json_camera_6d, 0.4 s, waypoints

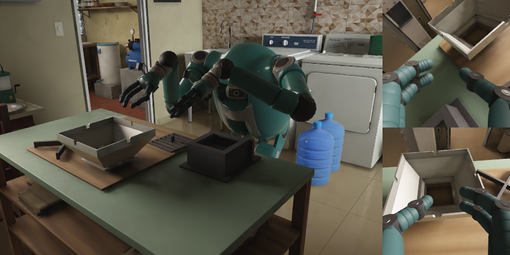R -221 -87 1158, -58 72 -38, -72 -23 66, 37, tips 0 -28 145, 12 26 146, -12 27 146. L -52 -49 1070, -71 66 -25, -20 15 97, 36, tips 0 27 146, 12 -26 147, -12 -26 147. Base. Camera 489, -3 -94 -33
{"right": {"position": [-0.221, -0.087, 1.158], "rotation": [-0.389, -0.649, -0.654, -0.718, -0.232, 0.657], "gripper": 0.037, "thumb": [0.000, -0.028, 0.145], "index": [0.012, 0.026, 0.146], "middle": [-0.012, 0.027, 0.146]}, "left": {"position": [-0.052, -0.049, 1.070], "rotation": [-0.672, -0.740, -0.024, -0.198, 0.149, 0.969], "gripper": 0.036, "thumb": [0.000, 0.027, 0.146], "index": [0.012, -0.026, 0.147], "middle": [-0.012, -0.026, 0.147]}, "base": [0.000, 0.000, 0.000]}

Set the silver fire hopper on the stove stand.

{"right": {"position": [-0.325, -0.079, 1.143], "rotation": [-0.457, -0.534, -0.711, -0.749, -0.200, 0.632], "gripper": 0.038, "thumb": [0.000, -0.028, 0.145], "index": [0.012, 0.027, 0.146], "middle": [-0.012, 0.027, 0.146]}, "left": {"position": [-0.115, -0.042, 1.049], "rotation": [-0.608, -0.632, -0.482, -0.557, -0.094, 0.825], "gripper": 0.037, "thumb": [0.000, 0.027, 0.146], "index": [0.012, -0.027, 0.147], "middle": [-0.012, -0.027, 0.147]}, "base": [0.000, 0.000, 0.000]}
